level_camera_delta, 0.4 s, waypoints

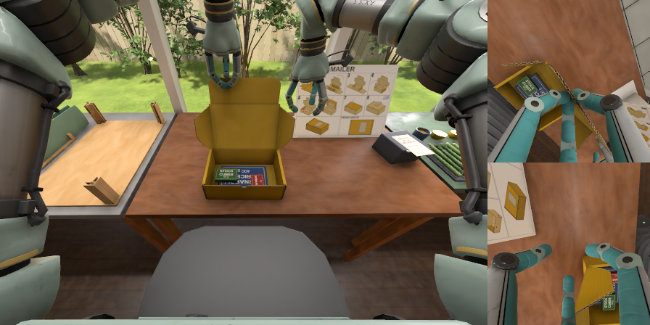R 203 252 486, 20 98 -1, -57 11 -81, 56, tips 0 -36 147, 31 18 147, -31 18 146. L -51 183 493, 0 98 20, 1 -20 98, 0, tips 0 13 146, 5 -4 146, -4 -4 146. Base. Head 0 46. Camera 1219, 0 72 69, 100 0 0

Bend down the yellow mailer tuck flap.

R500500500500500500501t500500500i500500500m500500501 L500499483516500500535t500472481i469519469m532520467 B500500500
